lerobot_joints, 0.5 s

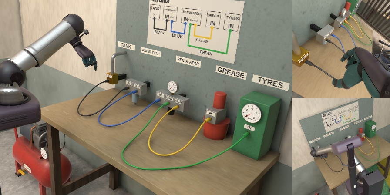R joints -9 60 62 71 98 -103 -29, 582 262 221, 23 5 -97, 21 -98 0, 39, tips 15 9 125, 15 84 126, 6 43 74, -10 40 66, -22 39 60. Torso joints 705. Base. Camera -236 -1184 684, 61 70 -36, 77 -64 6
{"j1.pos": -9.3, "j2.pos": 59.7, "j3.pos": 62.1, "j4.pos": 71.1, "j5.pos": 97.7, "j6.pos": -102.5, "j7.pos": -29.0, "grip.pos": 41, "thumb_x.pos": 15.0, "thumb_y.pos": 9.0, "thumb_z.pos": 124.7, "index_x.pos": 15.4, "index_y.pos": 83.6, "index_z.pos": 125.7, "middle_x.pos": 6.1, "middle_y.pos": 43.1, "middle_z.pos": 74.4, "ring_x.pos": -9.9, "ring_y.pos": 39.9, "ring_z.pos": 65.6, "little_x.pos": -21.6, "little_y.pos": 39.1, "little_z.pos": 59.7, "t1.pos": 705.4, "forward.pos": 0.0, "left.pos": 0.0, "turn_left.pos": 0.0}

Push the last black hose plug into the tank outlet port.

{"done": true}
